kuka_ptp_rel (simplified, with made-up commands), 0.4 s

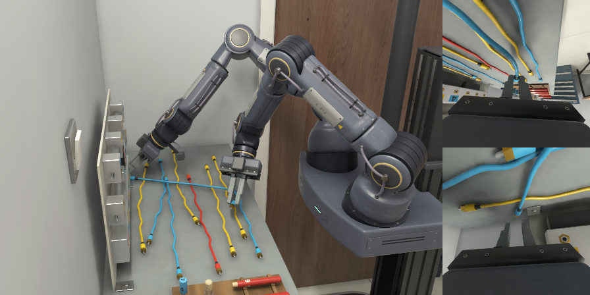R joints 17 52 13 88 -118 24 99, 679 -291 48, 69 -13 -71, 19 98 0, 23. L joints -46 66 5 95 -59 77 155, 398 -10 60, 33 63 -70, -88 47 0, 11. Torso joints 504. Base. Camera 617 1055 727, -15 -89 -42, -99 17 0

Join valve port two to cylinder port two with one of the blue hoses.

R: PTP_REL {A1 1.71, A2 2.62, A3 1.70, A4 0.03, A5 -5.75, A6 1.20, A7 3.54}
L: GRIP(0.5)
